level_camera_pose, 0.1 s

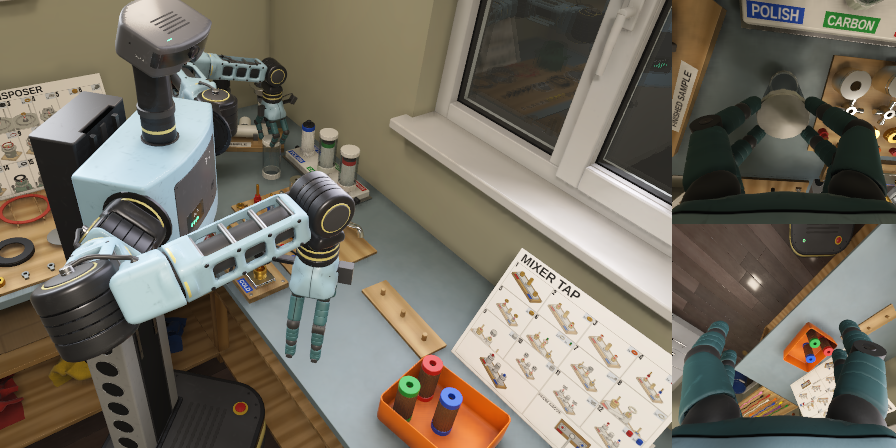R 15 659 583, 0 100 0, 18 0 98, 112, tips 19 -66 131, 19 66 131, -19 66 131, -19 -66 131. L -130 915 1545, 0 100 0, 65 0 -76, 43, tips 19 28 130, 19 -31 131, -19 -29 131, -19 27 130. Base. Camera 1061, 5 63 78, 100 -8 0
R504665396500600500518500598112t500500500i500500500m500500500r500500500 L467729636500600500565500424043t500500500i500500500m500500500r500500500 B500500500

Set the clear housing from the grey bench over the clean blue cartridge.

L467716636500600500565500424028t500478494i500535487m500532488r500470489
